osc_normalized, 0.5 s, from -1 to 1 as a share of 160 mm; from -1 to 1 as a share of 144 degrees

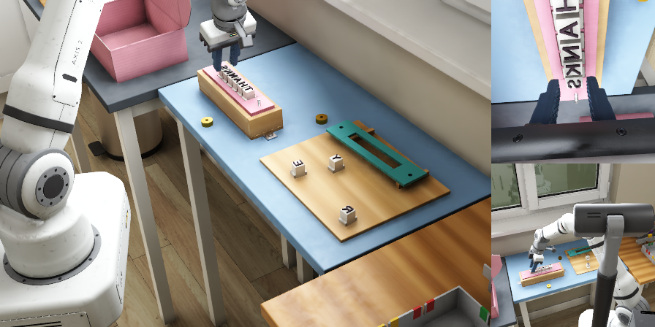R 383 500 94, -14 32 -94, -91 -41 0, 30. Camera 398 -949 877, 0 81 -59, 99 -7 -9

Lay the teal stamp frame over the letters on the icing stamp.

[0.442, -0.483, 0.069, 0.009, -0.026, 0.002, -0.24]
